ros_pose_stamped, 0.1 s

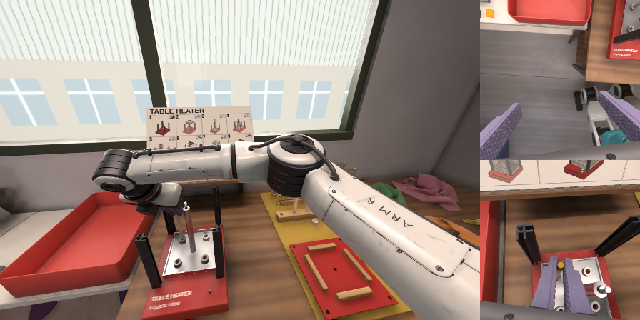R 595 15 183, 49 -24 -84, -45 -89 -1, 11. L 380 330 394, 0 0 -100, 0 -100 0, 128. Base. Head -21 24. Camera 157 -32 530, 86 -32 -40, -35 -94 0
right_pose: {position: {x: 0.5947, y: 0.0149, z: 0.1830}, orientation: {x: 0.932, y: -0.223, z: 0.279, w: 0.064}}
right_gripper: {position: 0.0109}
left_pose: {position: {x: 0.3798, y: 0.3297, z: 0.3942}, orientation: {x: 1.000, y: 0.000, z: 0.000, w: 0.000}}
left_gripper: {position: 0.1280}
base: {forward: 0.0000, left: 0.0000, turn_left: 0.000}
head: {pan: -0.359, tilt: 0.414}

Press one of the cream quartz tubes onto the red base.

right_pose: {position: {x: 0.5949, y: 0.0143, z: 0.1728}, orientation: {x: 0.932, y: -0.224, z: 0.279, w: 0.063}}
right_gripper: {position: 0.0001}
left_pose: {position: {x: 0.3796, y: 0.3297, z: 0.3945}, orientation: {x: 1.000, y: 0.000, z: 0.000, w: 0.000}}
base: {forward: -0.0002, left: 0.0000, turn_left: 0.000}
